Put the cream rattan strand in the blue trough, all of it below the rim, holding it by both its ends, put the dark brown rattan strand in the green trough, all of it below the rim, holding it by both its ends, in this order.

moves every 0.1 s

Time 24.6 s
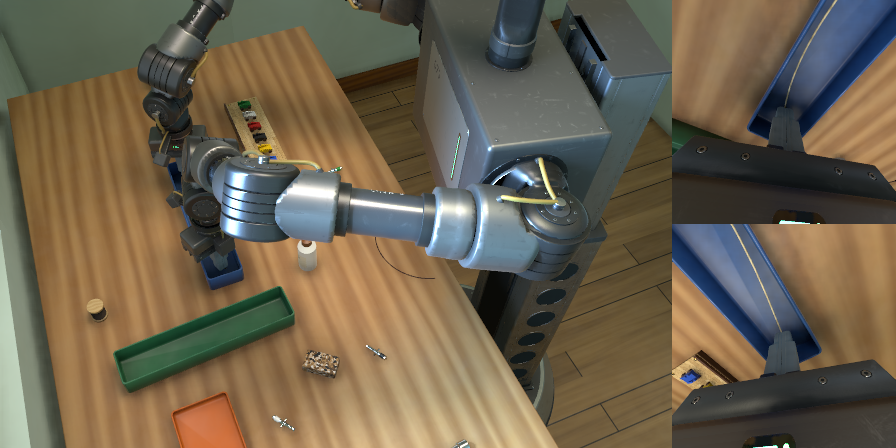C553 R422780496500600500400500496000e457679536 L445780439500600500575500567000e476677396

R501512501 L501512500
R500506500 L500506500e499507497
L500503500
R500500499
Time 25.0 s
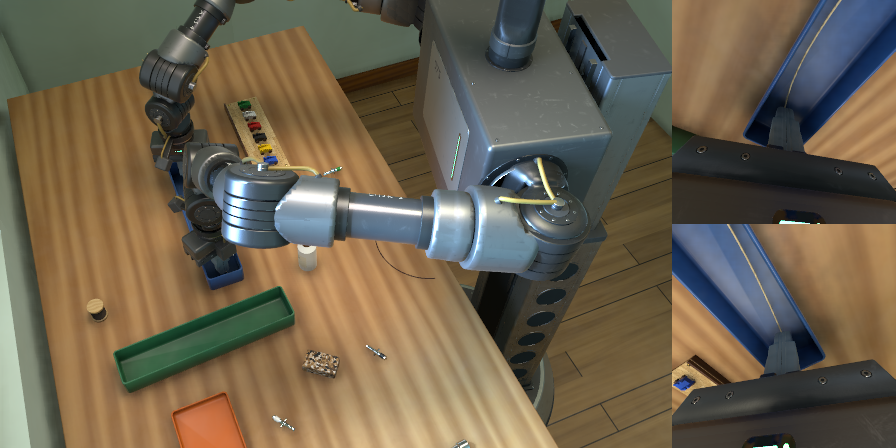C553 R422783496500600500400500496000e457681535 L445784439500600500574500567000e475681396

hold
hold
R499500500499500500522 L499500500500501500522
R498500499499501500500 L497500500501499500500
R499500496500507500500 L496500502501493501500
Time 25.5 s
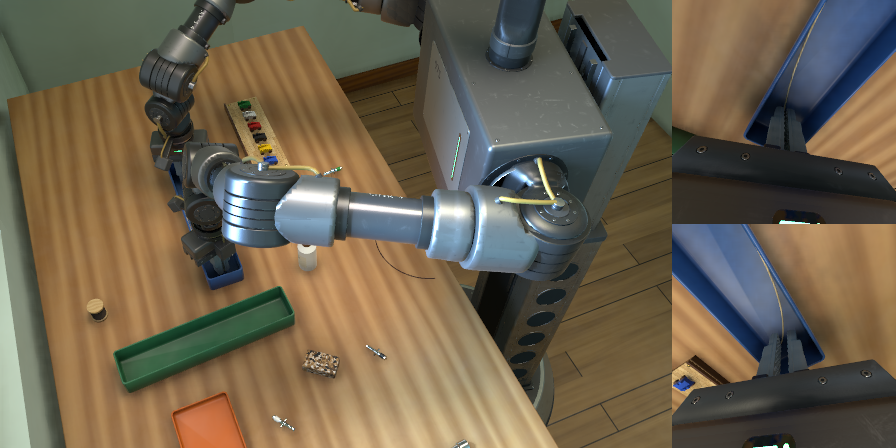C553 R422784496500600500400500496018e457682535 L445784439500600500575500567010e475681396

R501499493500513500500 L496499506500486501500
R503499490500518500500 L497499509500482500500
R504500491500519500500 L497500510500481500500
R505501491500519500500 L496500509500481500500
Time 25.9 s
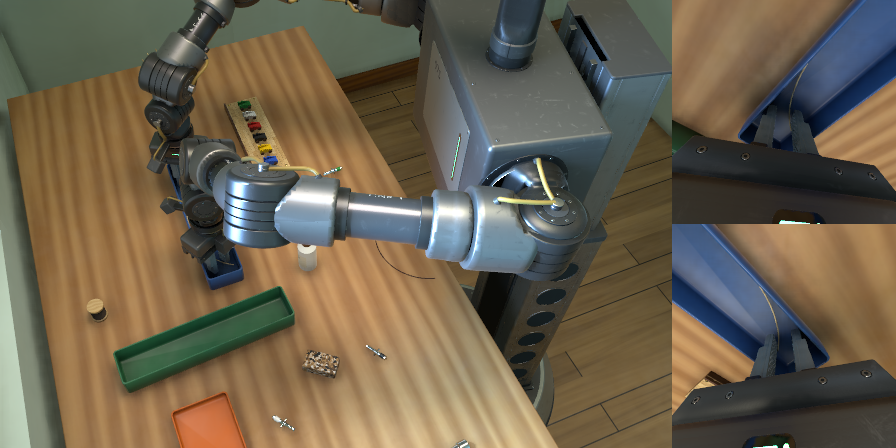C553 R422783493500600500401500513022e456683534 L443783441500600500562500579022e475683398

R504500491500519500500 L496500509500482500500
R504500490500519500500 L496499509500482500500
R504500491500518500500 L497500509500482500500
R503500494500512500500 L498500506500488500500
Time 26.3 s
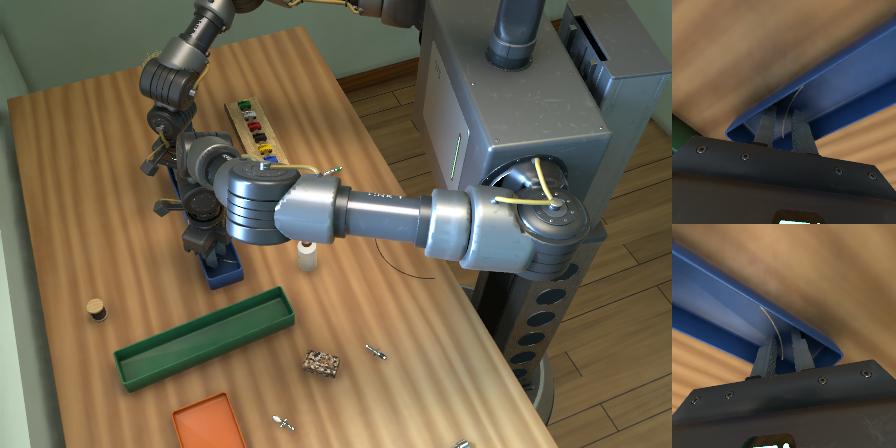C553 R424784489500600500409500540022e456685533 L442783445500600500538500593022e476686401

hold
L500500500500499500500
hold
hold
R500491500500500500509 L500491500500500500509
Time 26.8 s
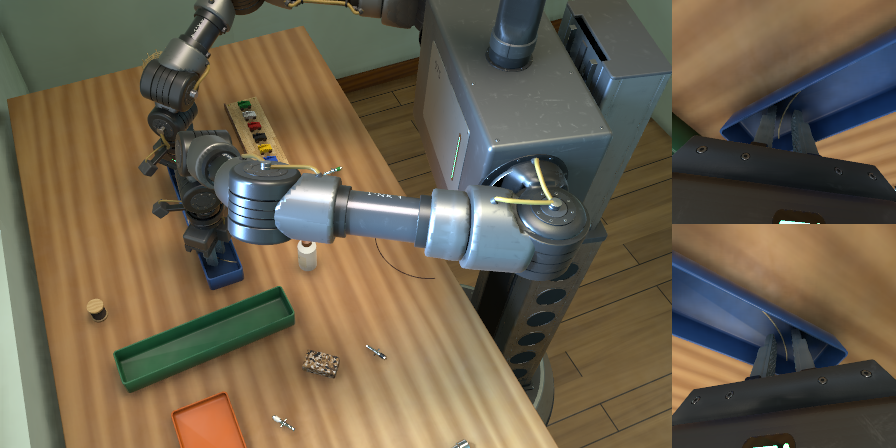C553 R424783489500600500411500545022e456685533 L442784446500600500533500594022e476686402

R500480500 L500480500
R500465500500501500500 L500464500500499500500
R503454499501503500500 L503454499500498500500
R513449496501508500500 L512449496500495500500
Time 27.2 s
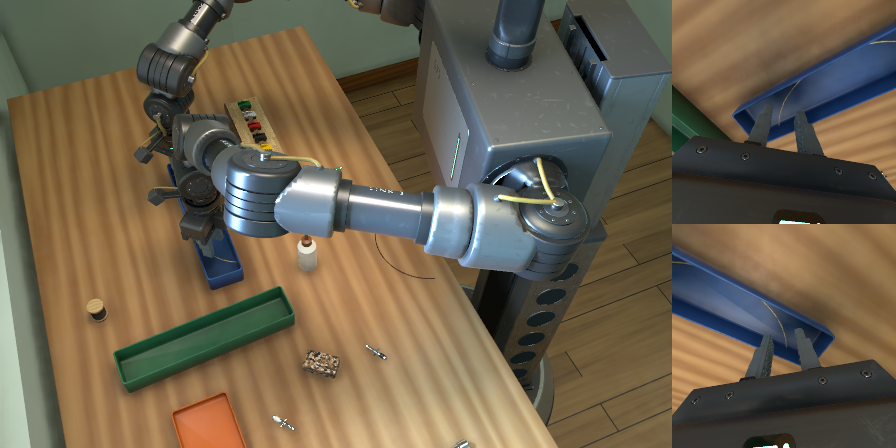C553 R424772489500600500411500546031e457678534 L442772446500600500532500595031e476678400

R524450491500512500500e507462507 L523451491500492500500
R537458487500514500500e508463506 L535458485500491500500e505463468
R547468484500514500500e507469502 L545468481500491500500e507465465
R554481482500513500500e506475497 L552481478500491499500e507475465
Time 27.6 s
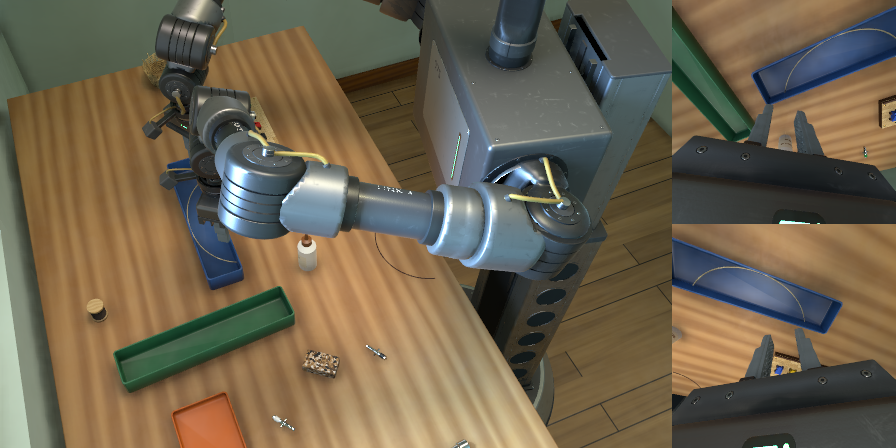C553 R434757485499600500419499558031e459665537 L451757442499600500523500597031e478664389

R558488481500513499500e504480493 L555489477500491499500
R559494480500513499500e501489488 L555495477500491499500
R558498480500513499500e499495483 L554498477500492499500e506490475
R556501481500512499500 L552500479500492499500e507487481
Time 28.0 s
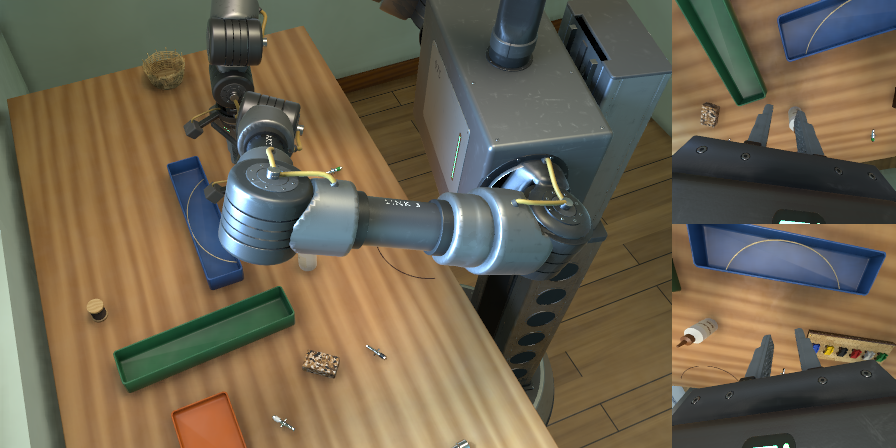C553 R458752477499600500432499573031e460659533 L474752432498600500510500599031e480660376

R552502483500511499500 L549501480500492499500e507488488
R542501486500507499500 L540502484
R529501490 L528502489
R515501494500501499500 L515501494
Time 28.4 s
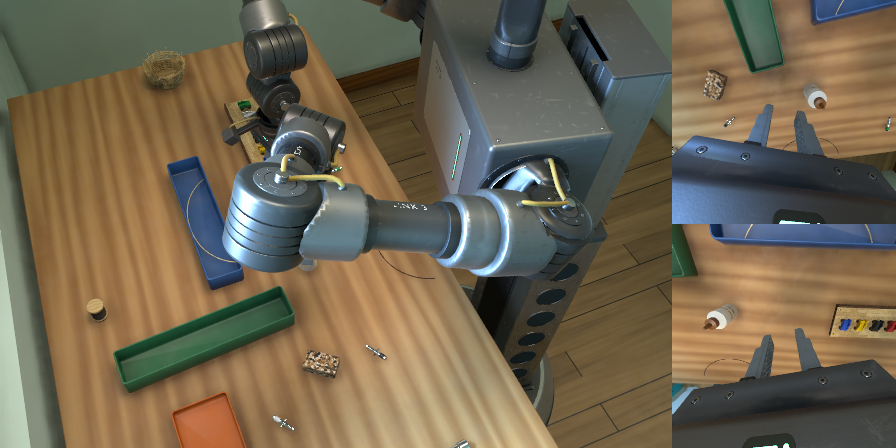C553 R474752472499600500440499580031e460658524 L488752426498600500503500600031e482656372

R506501498
hold
hold
hold
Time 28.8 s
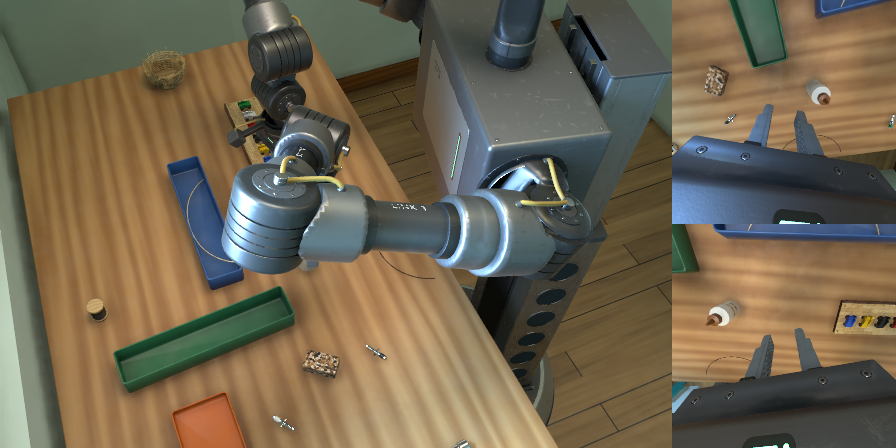C553 R476753471500600500440500580031e459659523 L491753425499600500503500600031e482656371

B497500500
B487500500
B473500500
B459500499
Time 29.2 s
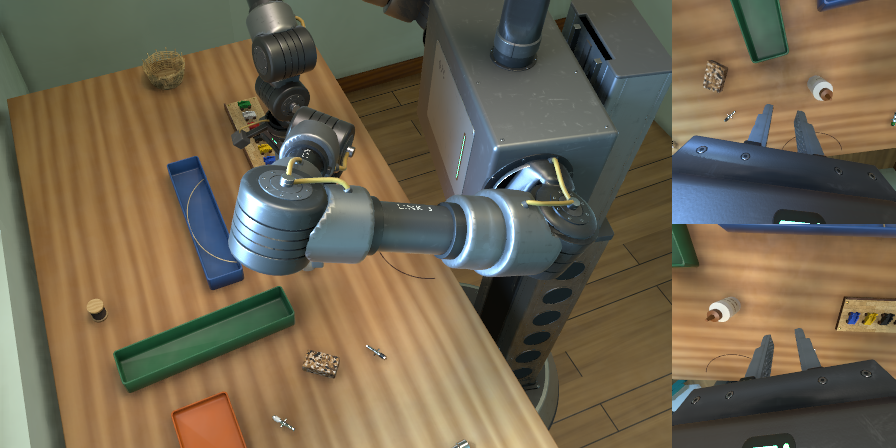C553 R480753471501600500440500580031e464659524 L494753426500600500503500600031e487656372

B448500498
B440500498
B435500499
B435500499
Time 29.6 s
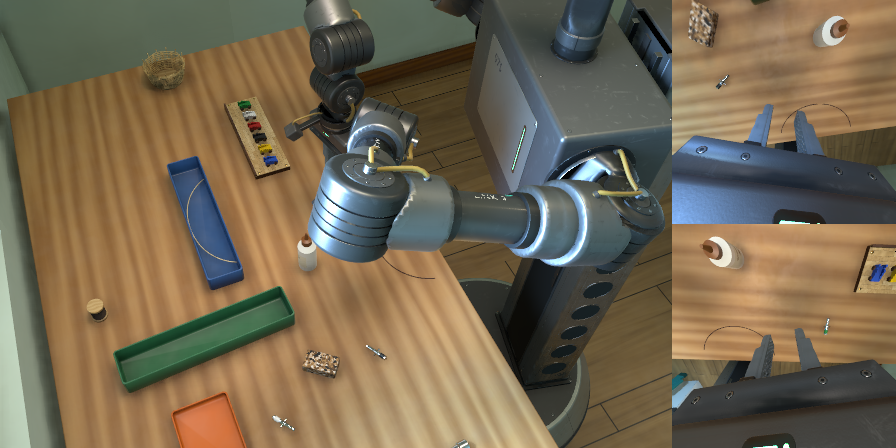C553 R501753475500600500440500580031e487659528 L515753429499600500503500600031e510656376

B439500500
B445500500
B456500500
L498501500500499499500 B467500499
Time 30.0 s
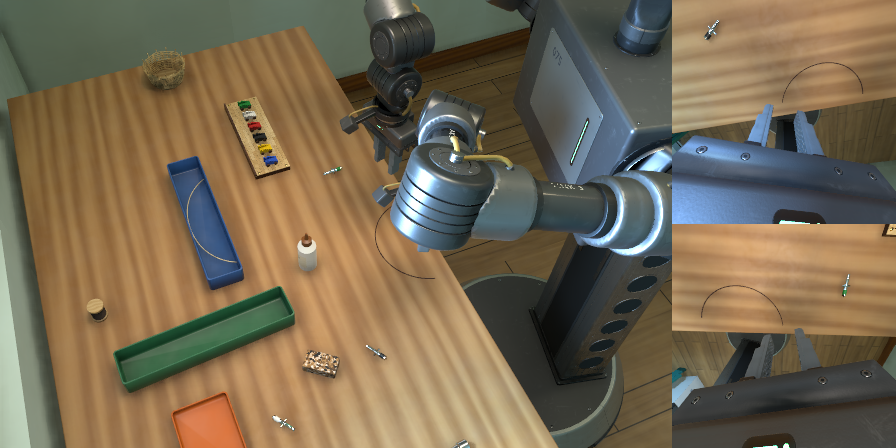C553 R525752479499600500440500580031e510659531 L540752433499600500503500600031e532656379

B483500500
hold
hold
hold
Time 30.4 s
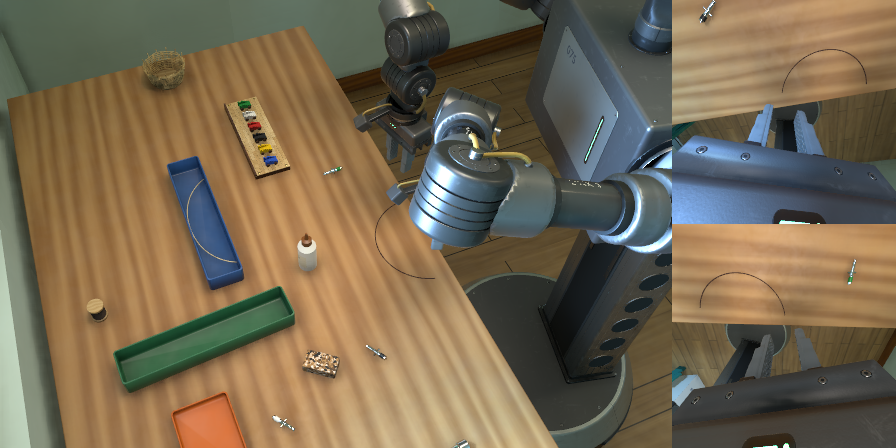C553 R531753480500600500440500580031e514659532 L546753435500600500503500600031e536656380

hold
hold
hold
hold
